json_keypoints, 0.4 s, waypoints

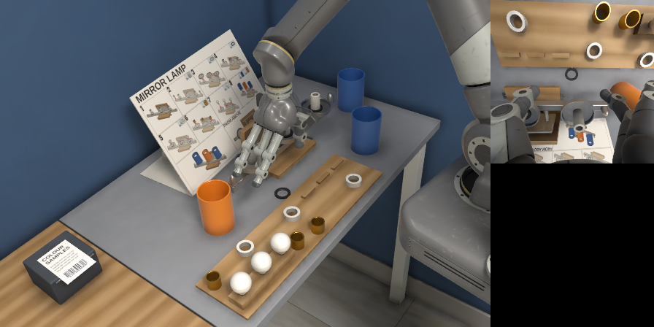R 543 84 128, 1 2 -100, -12 99 2, 114, tips 0 -73 176, 30 125 157, 0 64 178, -30 125 157. Base. Camera -240 796 948, 62 -48 -62, -66 -74 -9
{"arm": {"points": [541.8, 81.7, 248.2, 551.4, 18.0, 126.9, 535.4, 150.7, 129.6], "thumb": [0.0, -73.3, 176.2], "index": [30.3, 124.7, 157.0], "middle": [0.0, 63.6, 177.9], "ring": [-30.3, 124.6, 156.9]}, "base": [0.0, 0.0, 0.000]}

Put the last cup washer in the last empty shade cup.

{"arm": {"points": [543.8, 84.8, 218.2, 549.5, 33.5, 98.4, 537.3, 135.1, 98.0], "thumb": [0.0, -60.2, 176.2], "index": [30.3, 124.7, 156.4], "middle": [0.0, 43.5, 172.8], "ring": [-30.3, 123.9, 157.4]}, "base": [-0.1, 0.0, 0.000]}
